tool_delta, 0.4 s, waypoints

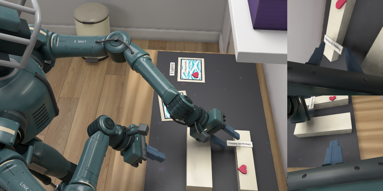R 41 938 719, 76 64 4, 6 -1 -100, 0. L 262 979 819, 76 64 -6, -64 77 6, 48. Base. Camera 1898, -1 69 72, 100 1 0

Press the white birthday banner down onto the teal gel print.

R500500500 L500500502500500500460 B500500500
